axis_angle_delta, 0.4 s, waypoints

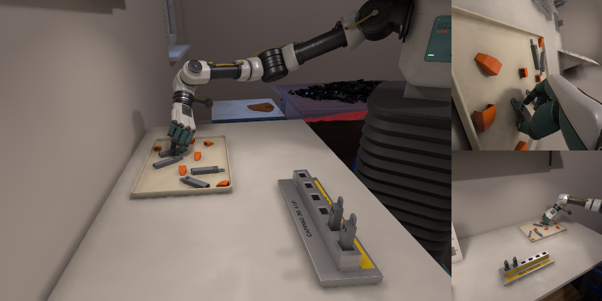R 493 -611 18, 48 -23 -85, 43 90 0, 16, tips 15 25 124, 15 69 125, 6 43 74, -10 40 66, -21 39 60. Base. Camera 993 -53 366, -72 -53 -44, -58 82 -4

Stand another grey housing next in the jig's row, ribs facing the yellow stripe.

position: 0.0 0.0 0.0; rotation: 0.86 0.48 0.17 0.1; gripper: 1.0; thumb: 0.0 0.4 0.0; index: 0.0 -0.4 0.0; middle: 0.0 0.0 0.0; ring: 0.0 0.0 0.0; little: 0.0 0.0 0.0
base: 0.0 0.0 0.0
